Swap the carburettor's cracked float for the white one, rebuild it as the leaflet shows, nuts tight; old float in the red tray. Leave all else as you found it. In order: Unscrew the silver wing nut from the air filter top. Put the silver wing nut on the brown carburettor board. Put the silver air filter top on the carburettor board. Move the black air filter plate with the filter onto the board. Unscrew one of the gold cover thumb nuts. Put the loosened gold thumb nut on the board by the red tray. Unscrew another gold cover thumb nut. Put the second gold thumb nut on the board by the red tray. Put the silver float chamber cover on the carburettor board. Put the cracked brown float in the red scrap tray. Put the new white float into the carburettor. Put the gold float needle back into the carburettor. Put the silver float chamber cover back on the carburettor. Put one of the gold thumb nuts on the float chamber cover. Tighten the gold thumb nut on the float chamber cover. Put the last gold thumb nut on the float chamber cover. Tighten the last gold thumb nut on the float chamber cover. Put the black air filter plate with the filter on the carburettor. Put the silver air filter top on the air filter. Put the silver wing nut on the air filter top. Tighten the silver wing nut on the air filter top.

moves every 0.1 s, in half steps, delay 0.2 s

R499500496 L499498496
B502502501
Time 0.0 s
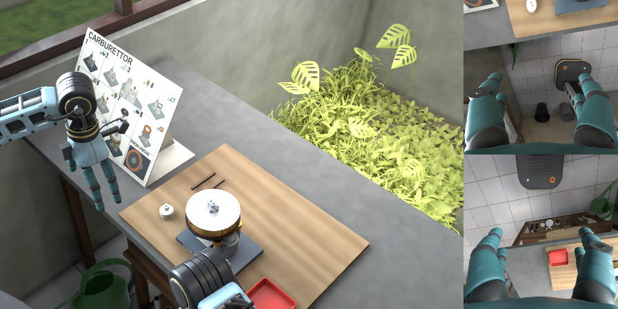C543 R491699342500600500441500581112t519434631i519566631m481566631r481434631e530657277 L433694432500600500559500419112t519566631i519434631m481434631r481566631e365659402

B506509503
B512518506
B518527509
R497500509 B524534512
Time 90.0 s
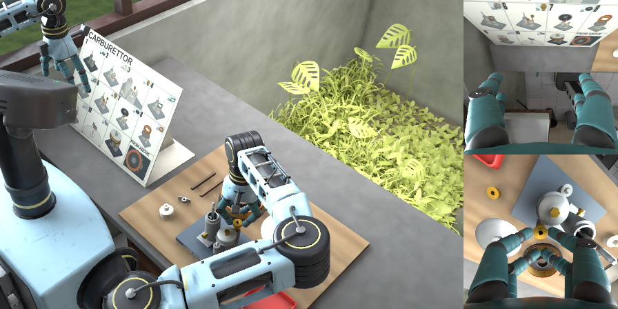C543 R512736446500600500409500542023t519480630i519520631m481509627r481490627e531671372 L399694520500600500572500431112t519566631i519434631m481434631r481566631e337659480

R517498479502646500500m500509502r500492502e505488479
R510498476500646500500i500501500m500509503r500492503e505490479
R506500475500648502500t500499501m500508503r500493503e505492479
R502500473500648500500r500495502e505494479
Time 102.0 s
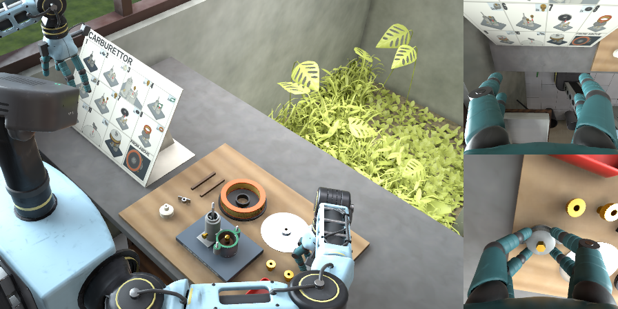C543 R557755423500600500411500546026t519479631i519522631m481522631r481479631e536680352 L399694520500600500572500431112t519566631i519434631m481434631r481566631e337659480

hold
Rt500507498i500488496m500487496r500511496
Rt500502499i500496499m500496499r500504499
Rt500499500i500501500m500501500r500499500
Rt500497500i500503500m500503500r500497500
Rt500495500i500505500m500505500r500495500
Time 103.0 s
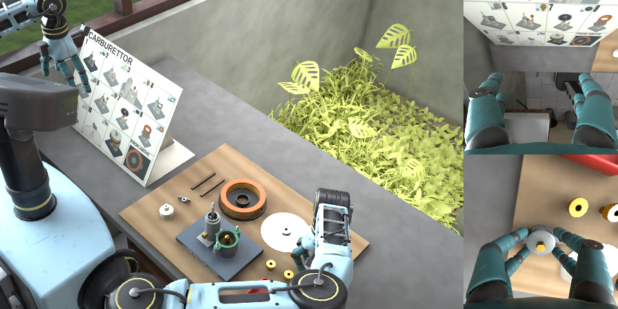C543 R556755424500600500411500546041t519472631i519529631m481528631r481472631e536680353 L399694520500600500572500431112t519566631i519434631m481434631r481566631e337659480

R500484498
R495466497500494500500t500505500i500494500m500494500r500506500
R476448500500474500500t500511500i500488500m500488500r500512500
R452440502500446500500t500511500i500488500m500488500r500512500
R426440506500416500500t500501500i500498499m500498499r500502499
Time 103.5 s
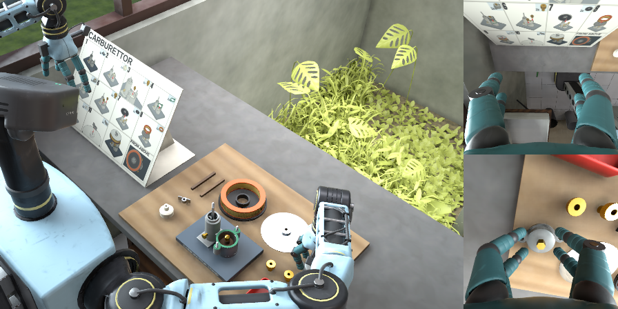C543 R556752423500600500410500544037t519473631i519527631m481527631r481474631e536678351 L399694520500600500572500431112t519566631i519434631m481434631r481566631e337659480

R409446511500394500500t500504499i500492498m500492498r500507498e499480494
R395454518500380500500t500501500i500498500m500498500r500502500e499480504
R390462521500374502500t500506499i500492498m500492498r500508498e497478521
R387470525498370502500t500507498i500489496m500488496r500512496
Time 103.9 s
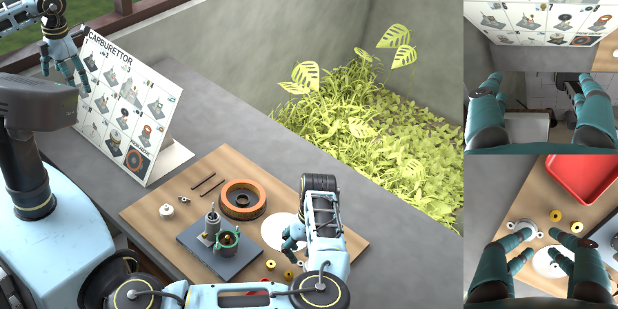C543 R544742425501600500400501495020t519481630i519517630m481517630r481482630e535675350 L399694520500600500572500431112t519566631i519434631m481434631r481566631e337659480

R385476528498370502500t499500500i500499500m500499500r500500501
R383482530498372502500t500502499i500496499m500496499r500504499
R389490529500380502500t500498501i500503502m500503502r500497502e495492552
R411500523500406502500t500503500i500496499m500496499r500504499
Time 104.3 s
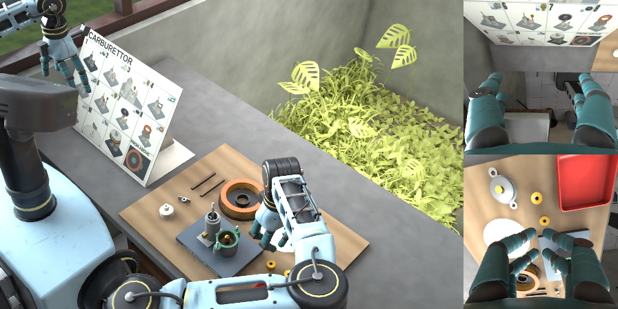C543 R524736430501600500432500427009t519485629i519511629m481510629r481489629e535672356 L399694520500600500572500431112t519566631i519434631m481434631r481566631e337659480

R438508517500436502500t500507498i500491496m500491496r500509496
R465508508500466502500t500499501i500502501m500502501r500498501
Ri500508503m500508503r500493503
Ri500509504r500492503
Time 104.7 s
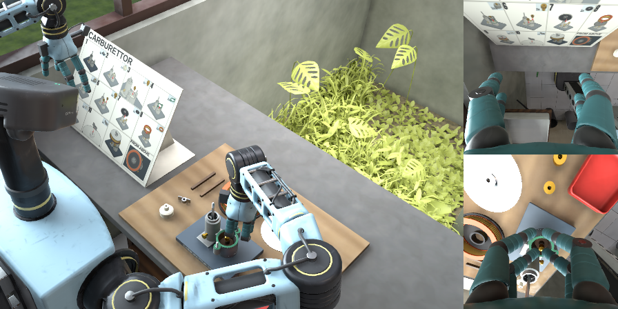C543 R509737434500600499479500402001t519489629i519506627m481507628r481493628e534672363 L398694520500600500572500431112t519566631i519434631m481434631r481566631e337659480

Rt500498501
hold
R500502498
R502514498
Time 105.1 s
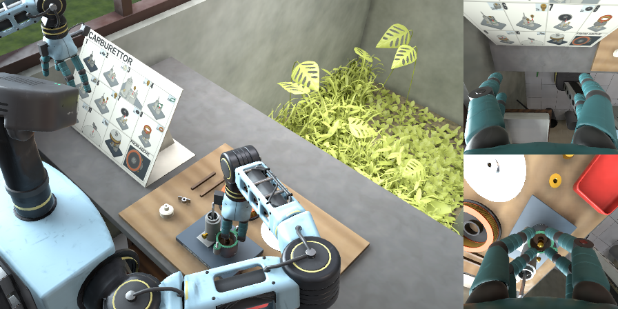C543 R508737434500600500483500402014t519484631i519515631m481515631r481485631e534672363 L399694520500600500572500431112t519566631i519434631m481434631r481566631e337659480

R502528498
R502534498
R499532496
R499520496
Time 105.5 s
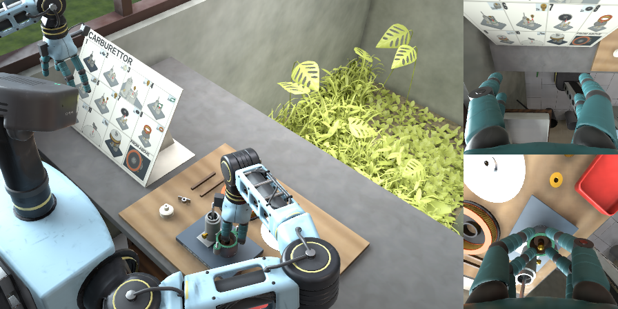C543 R508741435500600500483500402014t519484631i519515631m481515631r481485631e534674363 L399694520500600500572500431112t519566631i519434631m481434631r481566631e337659480

R499510496
hold
hold
hold
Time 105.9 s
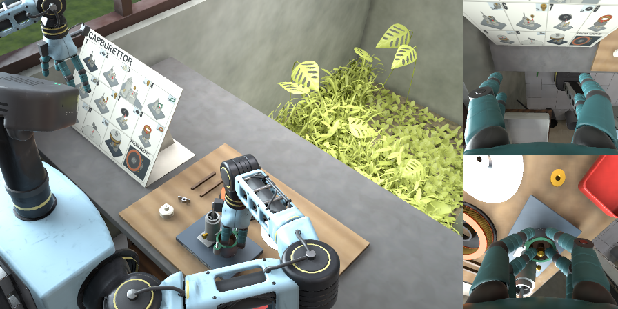C543 R508743434500600500482500402014t519484631i519515631m481514631r481486631e534675363 L399694520500600500572500431112t519566631i519434631m481434631r481566631e337659480

Rt500503501i500500501m500500501r500500501
Rt500514501i500497502m500499504r500501503
Rt500532497i500497506m500498507r500498508
Rt500542489i500496507m500497507r500503508
Rt500538484i500497506
Rt500528485
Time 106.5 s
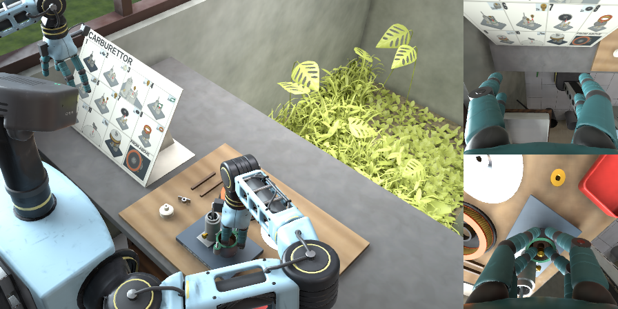C543 R508743434500600500482500402000t519508632i519519638m481513637r481487637e534675363 L399694520500600500572500431112t519566631i519434631m481434631r481566631e337659480

Rt500519487i500487500m500498501
Rt500514490i500484499
Rt500511491i500486499m500497500r500503500
R500498498t500512489i500485499m500497500
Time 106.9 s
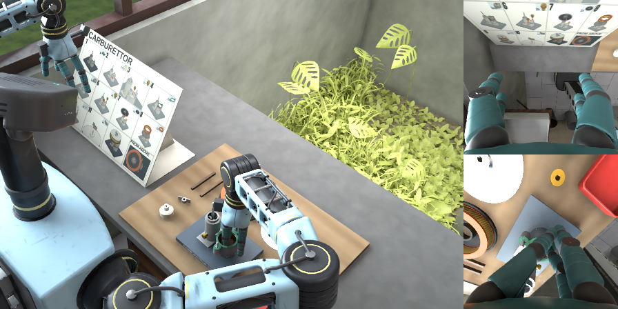C543 R508743434499600500482500402000t519519629i519530641m481513639r481487640e534675363 L399694520500600500572500431112t519566631i519434631m481434631r481566631e337659480

R500488498i500486499r500504500
R500468498t500514488m500496500
R502444498t500513488i500487499m500495499r500506499
R501430496m500494499
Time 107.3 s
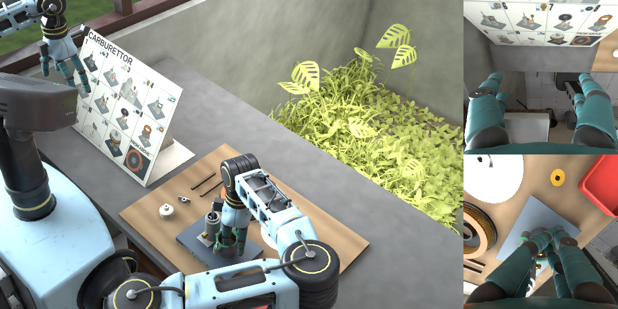C543 R508741434500600500482500402000t519517629i519528641m481513640r481487640e534674363 L399694520500600500572500431112t519566631i519434631m481434631r481566631e337659480

R501428494t500513488r500507499e497466492
R508444478500508500500i500483499m500494499
R520464452500522500500t500512488m500495499r500507498
R536488423500536500500t500512488i500489499r500507498
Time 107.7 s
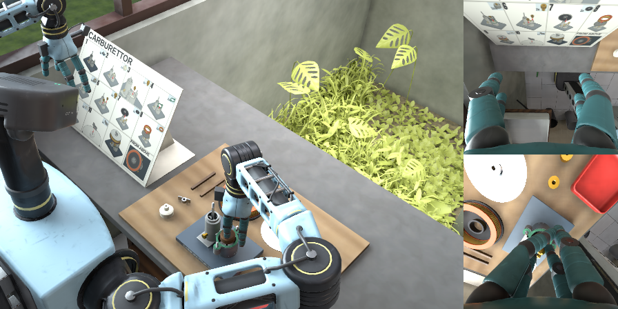C543 R509729434500600500481500402000t519517628i519528641m481514640r481489640e534669361 L399694520500600500572500431112t519566631i519434631m481434631r481566631e337659480

R546506401500546500500i500488499m500494499r500506498
R550522390498550500500t500513487i500491499m500493499r500505499
R552534388498552500500i500489499m500492499
R549544392498550500500t500512488i500486499r500505499
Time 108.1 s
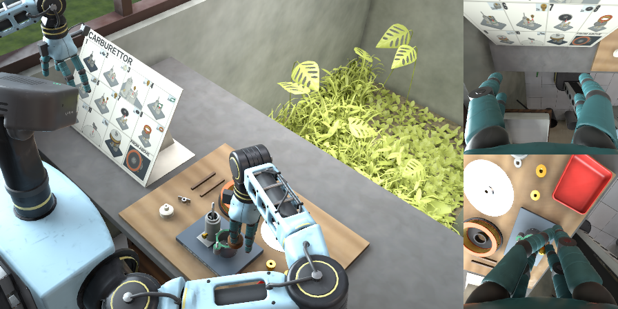C543 R515728421500600501462501408000t519516627i519527641m481515641r481489640e535671344 L399694520500600500572500431112t519566631i519434631m481434631r481566631e337659480

R546552399498548500500m500493499
R537552417498538500500t500511489i500486499m500492498
R525546443498526500500t500511490i500496500r500508498
R513534467498514500500i500495500
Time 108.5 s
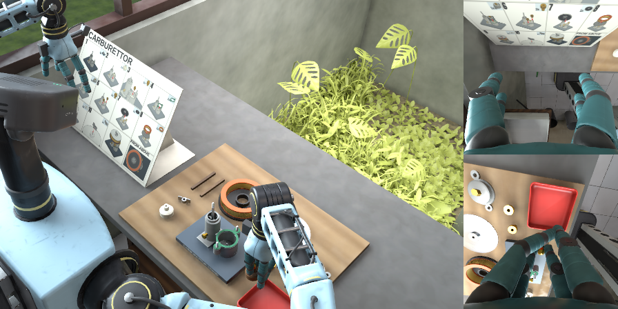C543 R524737402500600501434500425000t519515626i519526641m481512640r481487640e531677325 L399694520500600500572500431112t519566631i519434631m481434631r481566631e337659480

Ri500497500m500492498r500509498
R501506494500502498500m500490497
Rt500511491i500492500r500509498
Rt500509493m500489497r500510497
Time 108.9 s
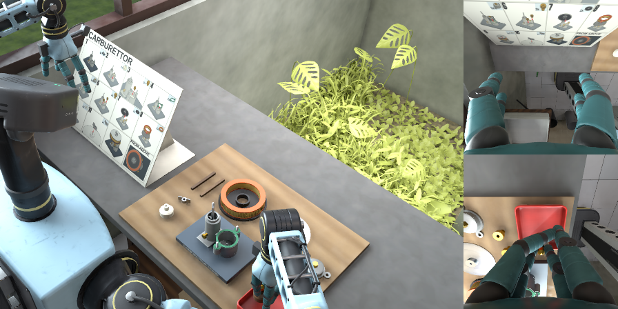C543 R526742398500600500430500429000t519516625i519528641m481512640r481487640e529679322 L399694520500600500572500431112t519566631i519434631m481434631r481566631e337659480

Rt500512491r500511497
Ri500491499
Rt500512491m500489497
Rt500511492
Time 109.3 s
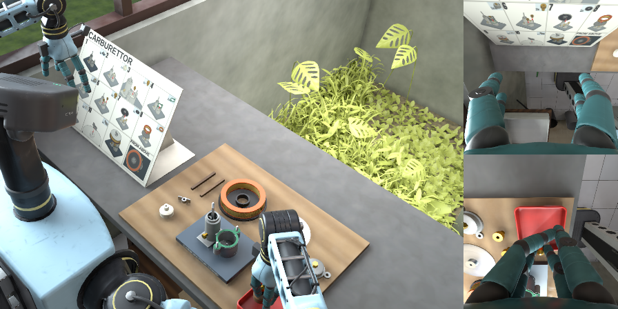C543 R526742397500600500430500429000t519516625i519528641m481512640r481487640e529679321 L399694520500600500572500431112t519566631i519434631m481434631r481566631e337659480

R500502500i500490498m500488497r500511497
R500508500r500512497
R498518500i500489498
R498524498t500509493m500487497
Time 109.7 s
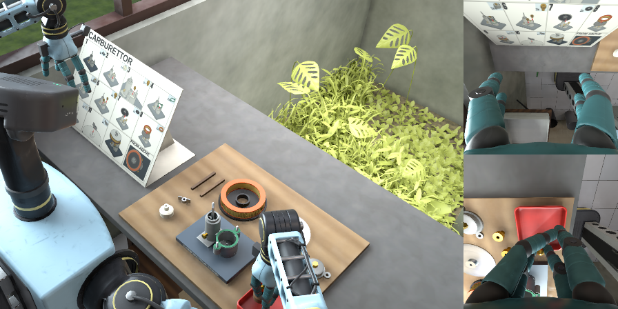C543 R526742398500600500430500429000t519519624i519529641m481512640r481487640e529679322 L399694520500600500572500431112t519566631i519434631m481434631r481566631e337659480

R500526498i500490499
R500520498r500513497
R500516498t500508494i500490499e499496506
hold
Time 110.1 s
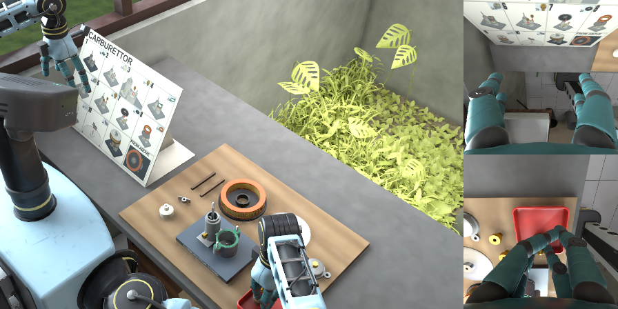C543 R526746398500600500430500429000t519520624i519529640m481511640r481487640e530680322 L399694520500600500572500431112t519566631i519434631m481434631r481566631e337659480

Rt500508494r500515497
Rr500516496
Ri500489498
hold
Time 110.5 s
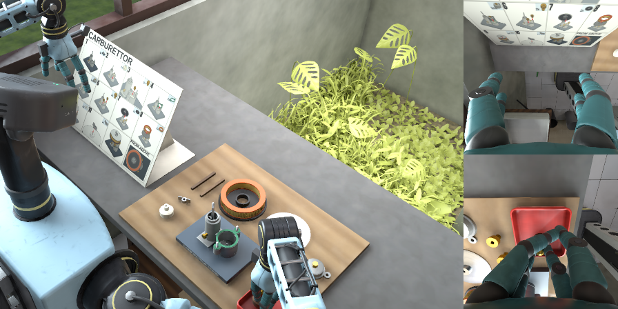C543 R526747398500600500430500429000t519521624i519530640m481511640r481487640e530679322 L399694520500600500572500431112t519566631i519434631m481434631r481566631e337659480

Rt500504497i500488498m500501500r500501499
Rt500493504i500498500m500510501r500492501
Rt500473513i500518500m500522500r500479500
Rt500446516i500531496m500538496r500462496
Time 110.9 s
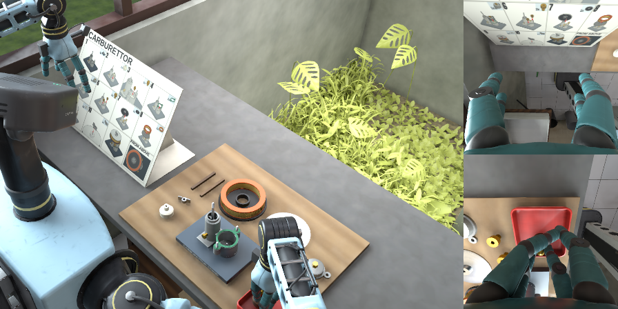C543 R526747398500600500430500429000t519519625i519529639m481514640r481486640e530679322 L399694520500600500572500431112t519566631i519434631m481434631r481566631e337659480

Rt500424504i500539490m500543491r500456491
Rt500437494i500527491m500531492
Rt500463491m500521493r500482494
Rt500485495i500505498r500490496
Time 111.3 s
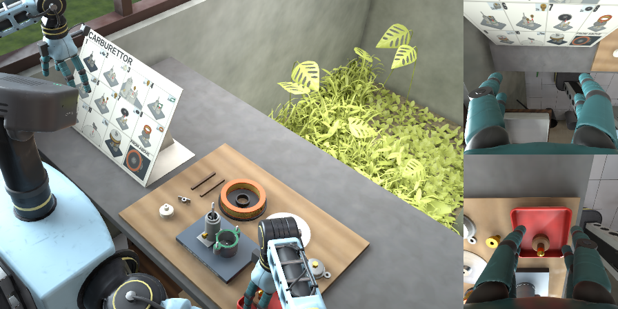C543 R526747398500600500430500429103t519446637i519565633m481556635r481444635e530679322 L399694520500600500572500431112t519566631i519434631m481434631r481566631e337659480

Rt500496498i500501499
R498496500500502500500t500498499i500499500
R493484507500508500500i500498500r500498499
R487466516500518500500t500507500i500491500m500493499r500506499
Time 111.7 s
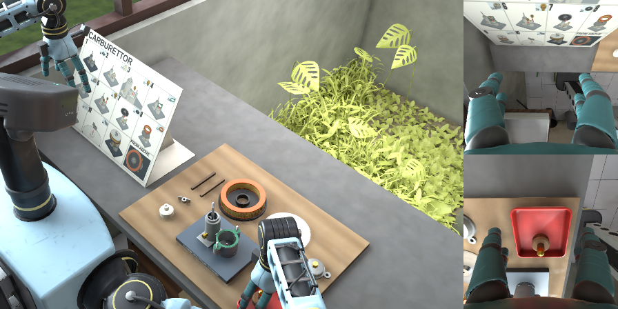C543 R526747398500600500430500429112t519431631i519569631m481565632r481435632e530679323 L399694520500600500572500431112t519566631i519434631m481434631r481566631e337659480

R470446540500536500500t500514500i500487500m500488500r500511500
R457434558500556500500t500513500r500511500
R444428576500572500500t500509499i500490499m500489499r500511499
R439428583502582502500t500510499i500490499m500490499r500510499
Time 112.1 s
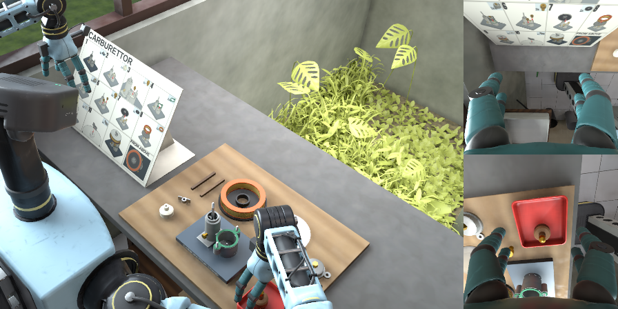C543 R522740404500600500417500444098t519443632i519557631m481556632r481444632e532676329 L399694520500600500572500431112t519566631i519434631m481434631r481566631e337659480

R436432588502586502500t500511500i500488500m500489500r500511500e512456606
R433438586502590502500t500512500i500488500m500488500r500512500e504454607
R433444586500592500500t500512500i500487500m500488500r500512500e496454610
R431448587500594502500t500511500i500488500m500488500r500512500e488458608
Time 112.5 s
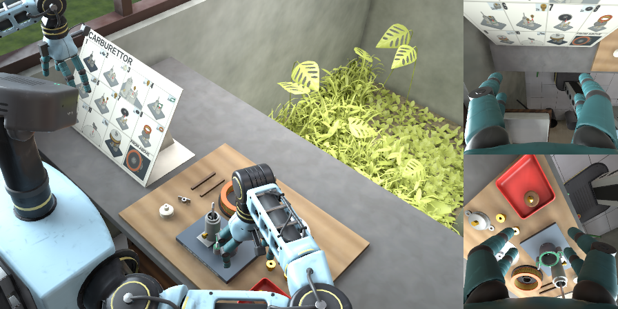C543 R510726421500600500400500498069t519458631i519543631m481542631r481458631e535669346 L399694520500600500572500431112t519566631i519434631m481434631r481566631e337659480

R430454587502594502500t500512500i500488500m500488500r500512500e478460607
R427460585502596502500t500512500i500488500m500488500r500512500e471462602
R427468583502598500500t500512500i500488500m500488500r500512500e462466602
R425476584502600500500i500488500m500489500r500511500e456470599
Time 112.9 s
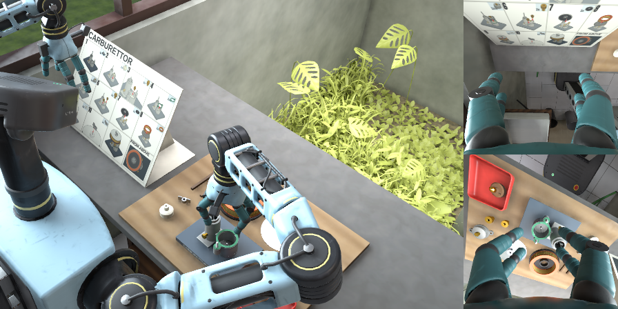C543 R499719434500600499411500546044t519471631i519531631m481530631r481470631e531662365 L399694520500600500572500431112t519566631i519434631m481434631r481566631e337659480

R423488584502600500500t500506500i500495500m500494500r500506500e449474596
R421500582504600501500t500504500i500495500m500496500r500504500e445482593
R420520578504598499500t500504499i500496499m500495499r500505499e440492589
R423542572504592499500t500507498i500490497m500490497r500510497e439504585
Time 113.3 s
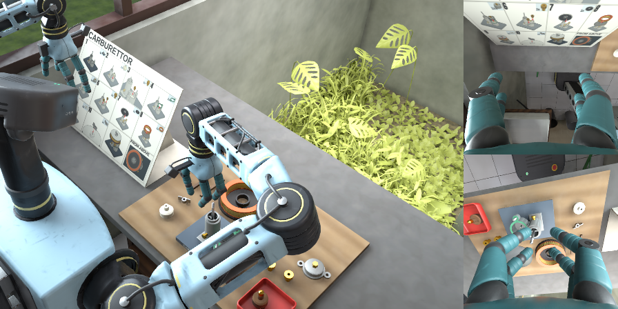C543 R485716449500600499453501588025t519480631i519522631m481520631r481479631e522657383 L399694520500600500572500431112t519566631i519434631m481434631r481566631e337659480

R431570562504582499500t499500500i500499500m500499500r500501500e444518576
R444592550504568501500t500498501m500503501r500498501e454534567
R459608535504548501500e466546552
R473612523504532501500e476552541
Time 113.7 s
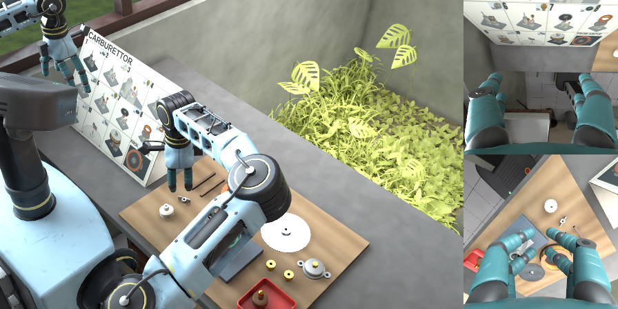C543 R471729462500600499507501600020t518482631i519518631m481517631r481483631e512659397 L398694520500600500572500431112t519566631i519434631m481434631r481566631e337659480

R488596510m500501500e486546527
R496570503r500499500e493536517
R500538498502502502500e499518506
Re500508502
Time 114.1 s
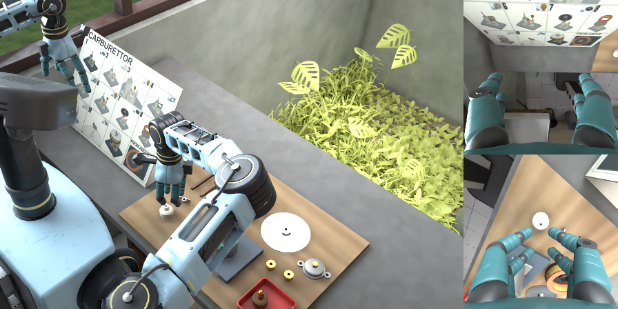C543 R469745465500600500517500599022t519481631i519519631m481519631r481481631e509666403 L399694520500600500572500431112t519566631i519434631m481434631r481566631e337659480

hold
R502500498
hold
R502502498
R503510495
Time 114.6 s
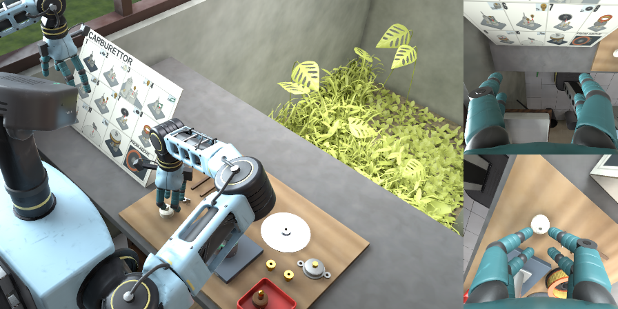C543 R469746465499600500517500598022t519481631i519519631m481519631r481481631e509667403 L399694520500600500572500431112t519566631i519434631m481434631r481566631e337659480

R503518495
R503524495
R501522496
R500514498
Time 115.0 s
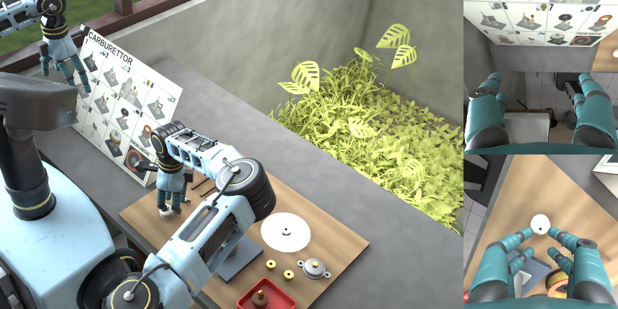C543 R469748464499600500517500598022t519481631i519519631m481519631r481481631e509669403 L399694520500600500572500431112t519566631i519434631m481434631r481566631e337659480

R500506498
hold
Rt500506500i500495500m500495500r500506500
hold
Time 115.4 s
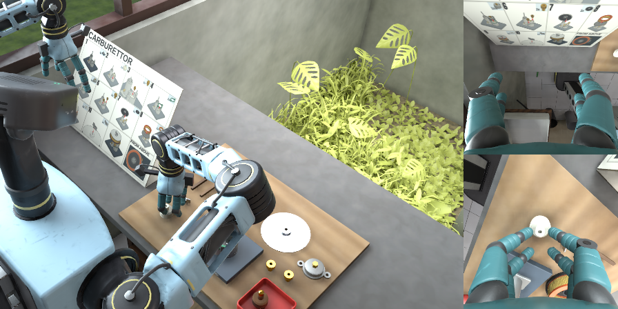C543 R469750464500600500517500598021t519481631i519519631m481519631r481481631e509670404 L399694520500600500572500431112t519566631i519434631m481434631r481566631e337659480

Rt500506500m500495500
Rt500504500i500495500m500495500r500505500
Rt500502499i500498499m500498499r500503499
Rt500505497i500493497m500494497r500507497
